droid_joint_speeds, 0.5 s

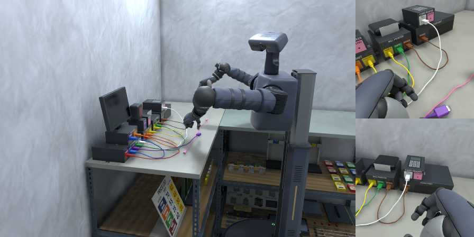R joints 135 110 -111 133 -95 70 -124, 399 -363 205, 17 48 -86, 94 -34 0, 14, tips 15 26 124, 15 67 125, 6 44 74, -10 40 66, -22 39 60. L joints 99 23 -113 116 -133 35 -77, 439 -95 70, -21 -45 -87, -90 44 0, 18, tips 15 -23 124, 15 -70 125, 6 -43 74, -10 -40 66, -22 -39 60. Torso joints 685. Base. Camera 358 1631 636, 10 -95 -29, -99 -10 0

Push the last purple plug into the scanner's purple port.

[0.01, -0.01, 0.01, 0.00, 0.01, 0.01, 0.01, 0.85, 0.000, 0.000, 0.000, 0.000, 0.000, 0.000, 0.000, 0.000, 0.000, 0.000, 0.000, 0.000, 0.000, 0.000, 0.000, -0.20, -0.24, 0.08, -0.06, -0.26, 0.23, 0.26, 0.81, 0.000, 0.000, 0.000, 0.000, 0.000, 0.000, 0.000, 0.000, 0.000, 0.000, 0.000, 0.000, 0.000, 0.000, 0.000, -0.003, 0.000, 0.000, 0.000]
